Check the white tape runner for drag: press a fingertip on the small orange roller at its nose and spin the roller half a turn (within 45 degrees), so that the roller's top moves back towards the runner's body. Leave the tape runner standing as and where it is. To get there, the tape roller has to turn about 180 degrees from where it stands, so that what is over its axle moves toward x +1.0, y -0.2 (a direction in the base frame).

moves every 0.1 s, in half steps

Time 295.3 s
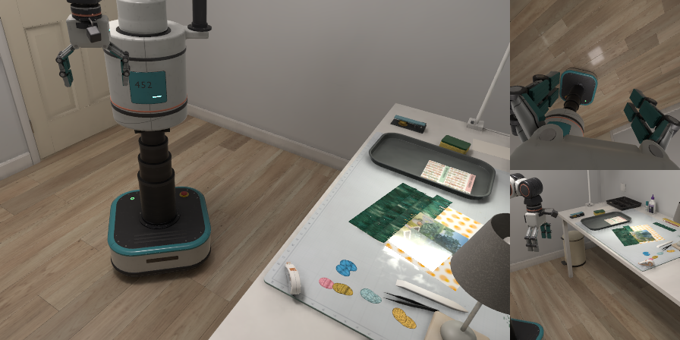C534 R408600479500600500403500477120e408455556

R500498502
R512498495500496500500
R531496481500490502500
R560496463499480504500
R585498446497472503500
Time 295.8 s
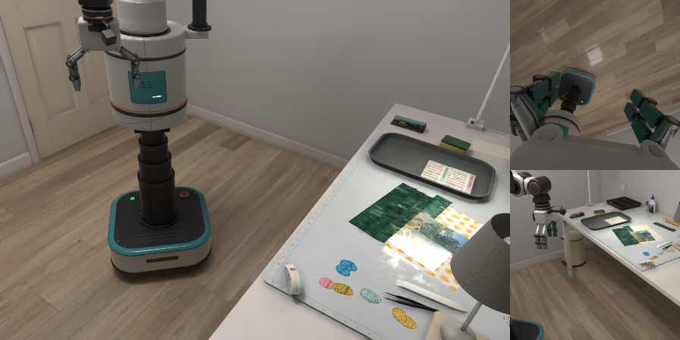C534 R415599474499600500405499469120e411457553

R599498439497468503500
R601496437497466505500
R601496437497466505500
R599496437495466503500
R600496435496466501500
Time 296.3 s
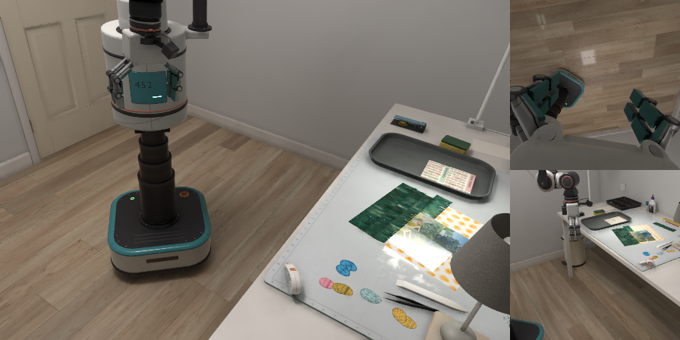C534 R446599454494600496422492438120e423463543

R600496435495466503500
R598496435495466503500
R597496437496466501500
R597496437494466501500
R598496435494466501500
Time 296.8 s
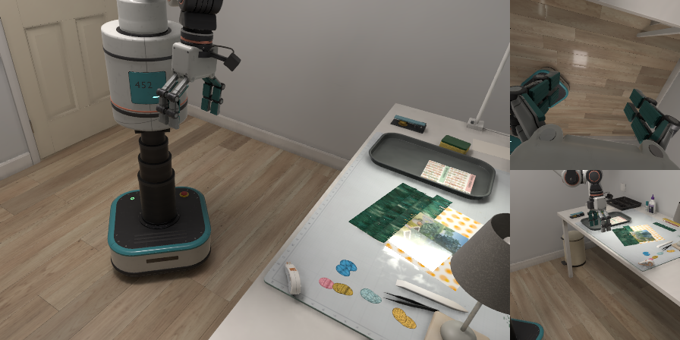C534 R474599436493599490447488416120e436472533

R600496435494466501500
R598496435494466501500
R598496435492466500500
R598496435492468500500
R598496435492468500500
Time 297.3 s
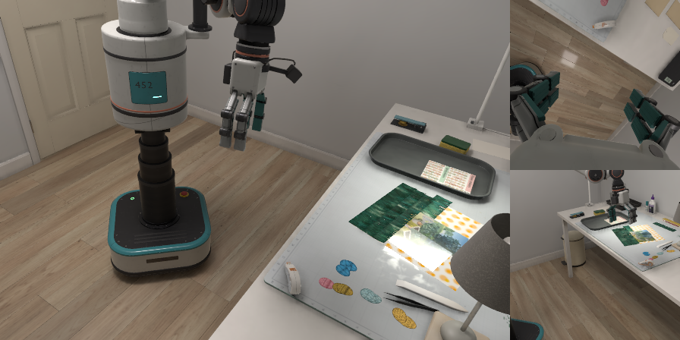C534 R502599417495598483476482404120e449487524

R598496433492466498500
R596494434492466498500
R595494436492466498500
R578496448492472498500
R551498465494482499500
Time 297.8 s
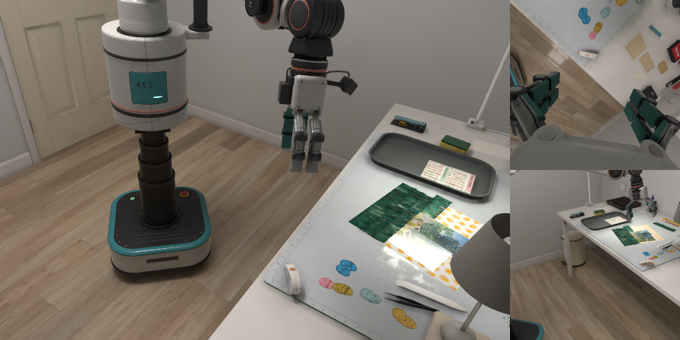C534 R528599401500597478505478403120e461510515

R525496481497490497500
R506494493
hold
hold
hold
hold
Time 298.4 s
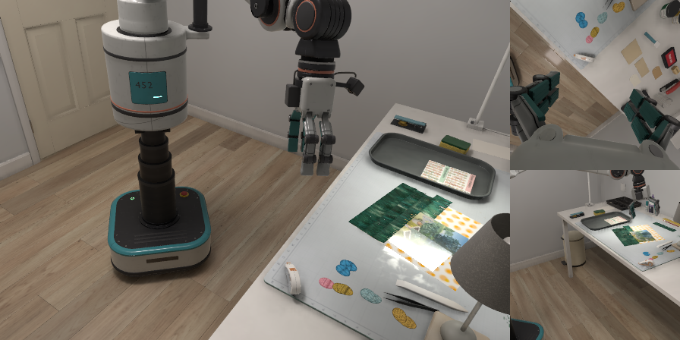C534 R530599399502597477507477403120e462514514

hold
R494494501
hold
hold
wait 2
R498504501e503524495
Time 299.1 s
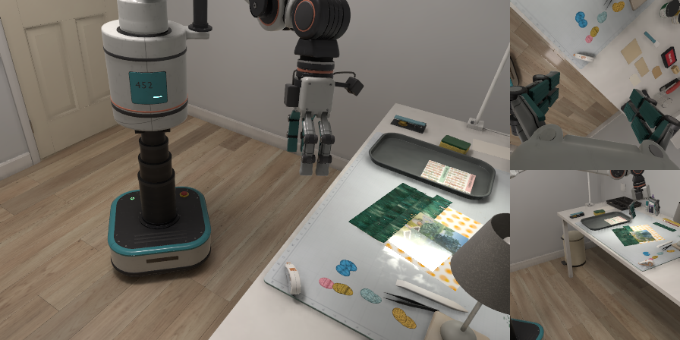C534 R529598399502597477507477403120e462514514

R498514501e503534495
R498524501e503544495
R498532501e503550495
R497536503e503552495
R497534503e503554495
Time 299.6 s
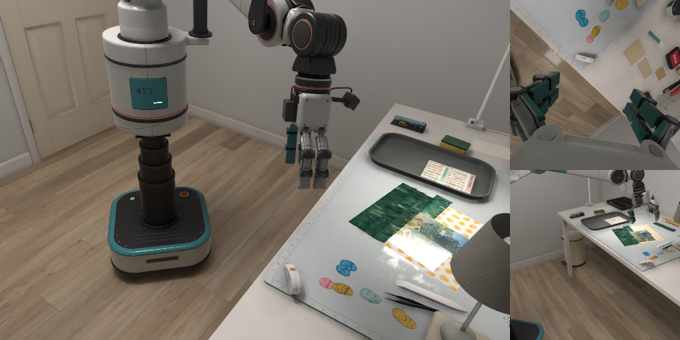C534 R529607399502597477507477403120e462521514

R498534501e503556495
R498530501e503554495
R498532501e503554495
R498532501e503554495
R498530501e503552495
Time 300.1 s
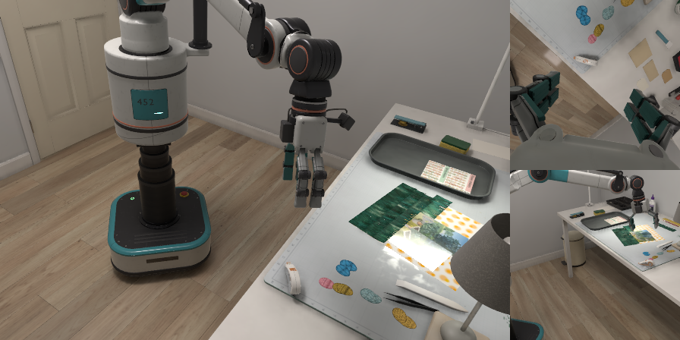C534 R530617399502597477507477403120e462532514

R498530501e501552494
R498530501e501552494
R498530501e503550497
R496528501e503548497
R498526501e503548497
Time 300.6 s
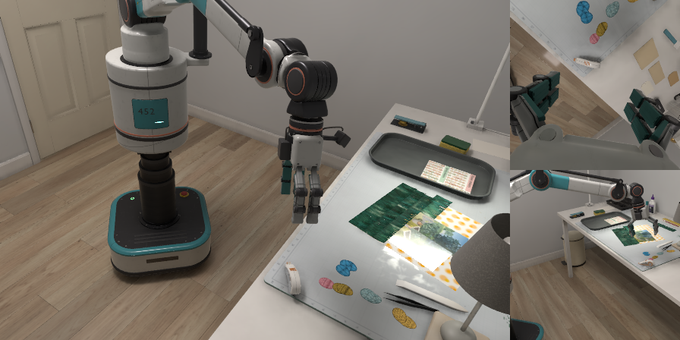C534 R529626399502597477507477403120e462541514

R498526501e503548497
R497528503e503548497
R497532503e503552497
R498536501e503556495
R498534501e503554495
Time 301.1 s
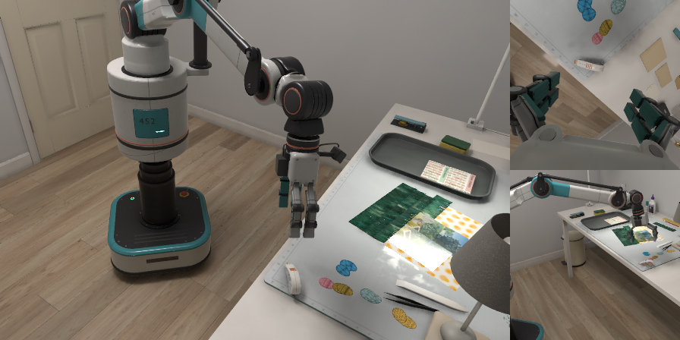C534 R529636399502597477507477403120e462551514

R498534501e503554495
R498532501e503554497
R498532501e503554497
R498534501e503554497
R498534501e503554495
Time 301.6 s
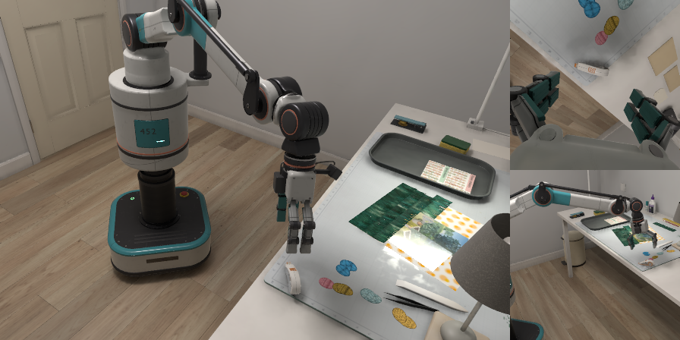C534 R529647399502597477507477403120e462562514

R498534501e503554495
R498534501e503554497
R498532501e503552497
R498528501e503550497
R498520501e503546497
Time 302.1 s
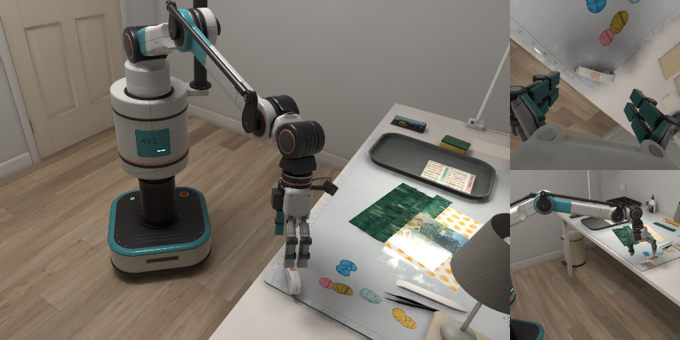C534 R529657399502597477507477403120e462572514

R498510501e503536497
hold
hold
hold
hold
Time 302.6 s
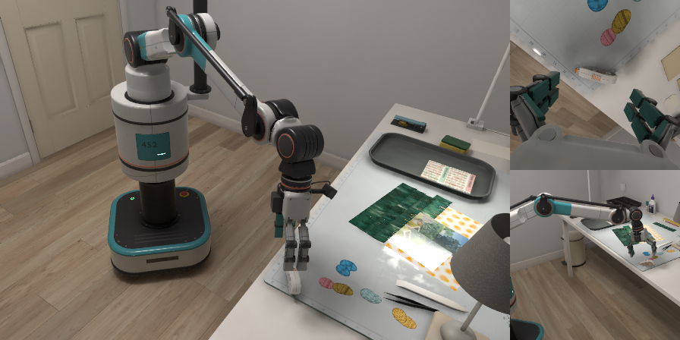C534 R529658399502597477507477403120e462575514

hold
R496512499500500500487
R497526495
R498536491
R498536491
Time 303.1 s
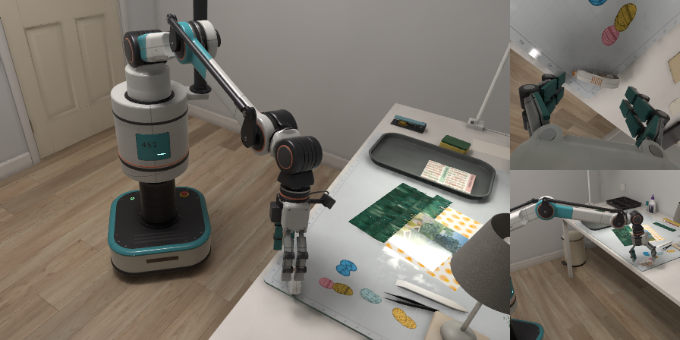C534 R529665397502597477507477403107e463579512

R497530495
R497522497
R499514498
R499508498
hold
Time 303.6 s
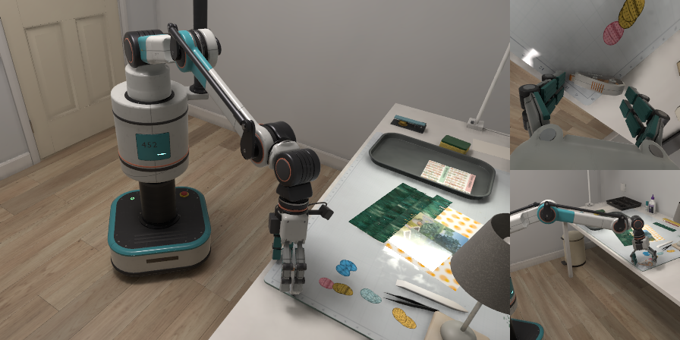C534 R529671396502597477507477403107e463584511

hold
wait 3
R499496504
hold
hold
hold
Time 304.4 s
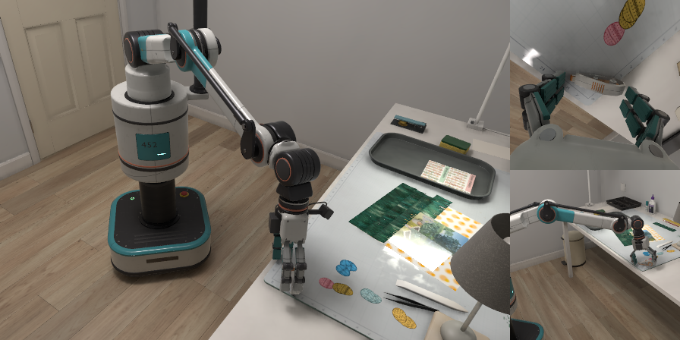C534 R529670397502597477507477403107e463583511

R498496500498498500495
hold
R498496501500500500500
hold
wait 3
R498494501
